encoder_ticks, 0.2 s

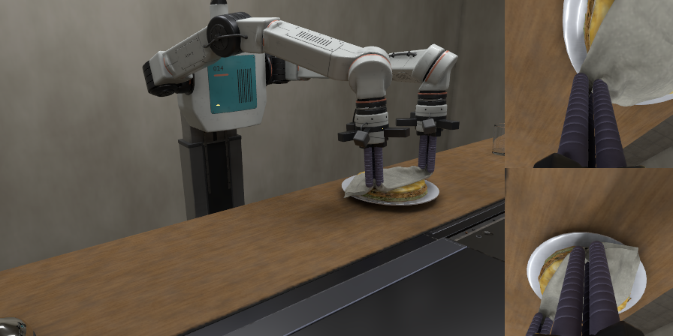R joints 114 -14 15 42 12 -77 58, 790 2 66, 9 3 -100, -24 -97 -5, 9. L joints 89 24 94 54 -57 -109 21, 790 190 63, 4 -2 -100, -69 -72 -1, 9. Torso joints 698. Camera 1353 -635 360, -83 47 -29, 51 86 -5
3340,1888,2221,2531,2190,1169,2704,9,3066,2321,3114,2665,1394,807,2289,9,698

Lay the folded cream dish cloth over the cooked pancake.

3341,1888,2221,2533,2189,1171,2703,4,3066,2320,3114,2664,1395,807,2289,4,698
